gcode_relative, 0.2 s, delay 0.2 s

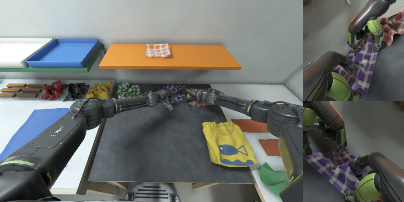R 660 -198 27, 35 24 -91, 74 52 43, 39, tips 15 20 124, 24 74 126, 7 74 125, -10 40 66, -21 39 59. L 626 -99 25, 31 -21 -93, -76 54 -37, 39, tips 15 -20 124, 24 -74 125, 6 -74 125, -10 -40 66, -22 -39 60. Base. Camera 102 0 609, 66 1 -75, 2 -100 0

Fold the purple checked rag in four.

T1 G91 G1 X-1.5 Y1.9 Z0.0 A0.0 B0.0 C0.0 S41.0
T1 M100 (thumb) -0.1 -1.0 0.8
T2 G91 G1 X-1.1 Y1.9 Z-0.3 A0.0 B0.0 C0.0 S40.4
T2 M100 (thumb) -0.2 1.0 0.6
